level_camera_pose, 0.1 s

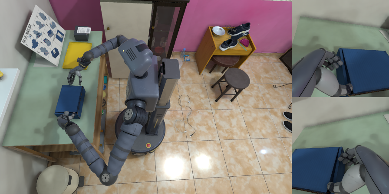R -430 1088 676, 2 65 -76, -98 17 11, 62, tips 21 8 125, 21 85 125, 4 85 125, -13 86 122, -28 88 109. L -425 1089 425, 3 65 76, 98 -19 12, 54, tips 21 -11 124, 21 -80 125, 4 -80 125, -12 -81 121, -27 -82 109. Base. Camera 1184, 7 88 47, 100 -8 0
R393772419502565424402517511062t500500500i500500500m500500500r500500500l500500500 L394772356503565576598481512054t500500500i500500500m500500500r500500500l500500500 B500500500

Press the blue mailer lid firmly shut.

R393774421500566425401511510062t495500500 L394774354500562579599488509058t496501500i500498500m500498500r500498500l500497500
